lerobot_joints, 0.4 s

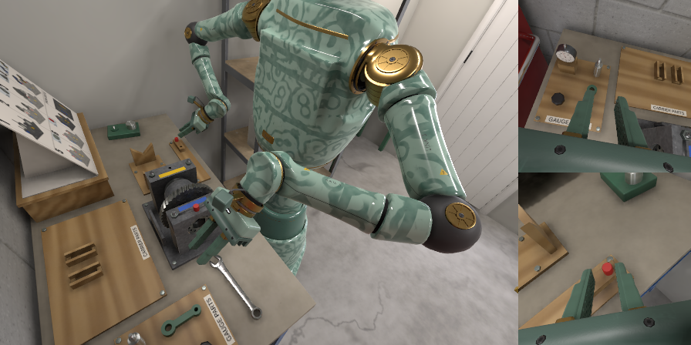R joints 52 65 -124 121 10 -100 -11, 293 -389 874, 67 -38 -64, -49 -87 0, 27. L joints 53 58 -69 123 47 -82 -87, 502 252 1051, 72 0 -70, 0 -100 0, 27. Torso joints 445. Base. Camera 588 489 1501, -48 -55 -68, -81 57 11
{"right_j1.pos": 51.8, "right_j2.pos": 65.1, "right_j3.pos": -124.3, "right_j4.pos": 121.4, "right_j5.pos": 10.2, "right_j6.pos": -100.0, "right_j7.pos": -11.4, "right_grip.pos": 25, "left_j1.pos": 53.0, "left_j2.pos": 57.8, "left_j3.pos": -68.9, "left_j4.pos": 122.7, "left_j5.pos": 47.1, "left_j6.pos": -82.2, "left_j7.pos": -87.0, "left_grip.pos": 25, "t1.pos": 444.9, "forward.pos": 0.0, "left.pos": 0.0, "turn_left.pos": 0.0}

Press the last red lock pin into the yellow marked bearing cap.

{"right_j1.pos": 51.0, "right_j2.pos": 62.3, "right_j3.pos": -123.5, "right_j4.pos": 113.8, "right_j5.pos": 8.4, "right_j6.pos": -94.0, "right_j7.pos": -11.7, "right_grip.pos": 25, "left_j1.pos": 52.9, "left_j2.pos": 57.8, "left_j3.pos": -68.9, "left_j4.pos": 122.7, "left_j5.pos": 47.0, "left_j6.pos": -82.2, "left_j7.pos": -86.9, "left_grip.pos": 25, "t1.pos": 445.3, "forward.pos": 0.0, "left.pos": 0.0, "turn_left.pos": 0.0}
